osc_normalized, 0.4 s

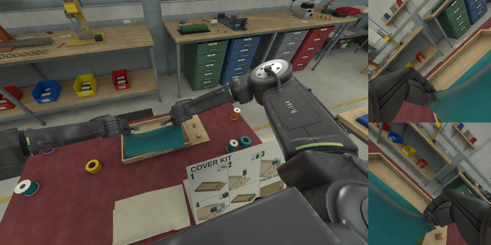R 573 -116 131, 1 0 -100, 100 -1 1, 0, tips 13 36 105, 18 47 106, 3 45 105, -11 40 102, -23 41 91. L 581 115 131, 1 0 -100, -100 1 -1, 0, tips 12 -31 106, 19 -40 105, 3 -41 106, -11 -38 102, -23 -40 92. Base. Head -18 50. Camera 128 -24 680, 61 -20 -77, -31 -95 0

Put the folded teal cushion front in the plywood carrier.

[0.263, -0.004, -0.263, -0.004, 0.013, 0.000, 1.00, 0.000, 0.000, 0.000, 0.000, 0.000, 0.000, 0.000, 0.000, 0.000, 0.000, 0.000, 0.000, 0.000, 0.000, 0.000, 0.262, -0.003, -0.264, 0.000, 0.000, 0.000, 1.00, 0.000, 0.000, 0.000, 0.000, 0.000, 0.000, 0.000, 0.000, 0.000, 0.000, 0.000, 0.000, 0.000, 0.000, 0.000, 0.000, 0.000, 0.000, 0.000, 0.000]
